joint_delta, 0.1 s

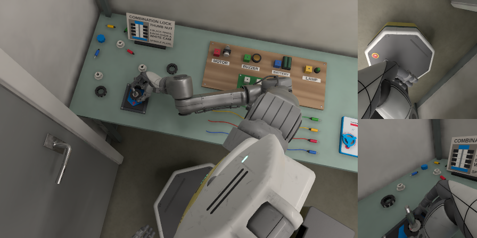R joints -6 40 -32 118 -6 -45 108, 526 -246 839, 38 61 -70, 81 -59 -7, 30, tips 13 17 134, 17 77 136, 7 49 68, -11 47 60. L joints -22 34 -15 89 -95 78 -108, 216 181 728, -13 -99 2, 16 0 99, 104, tips 9 10 133, 25 -112 135, 6 -113 135, -11 -113 131. Torso joints 795. Base. Camera 162 35 1920, 14 -25 -96, -85 -52 1

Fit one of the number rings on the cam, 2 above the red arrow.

R501507500509507490499506t499495500i500506500m500500502r500499501 Lm500500500 B500500500
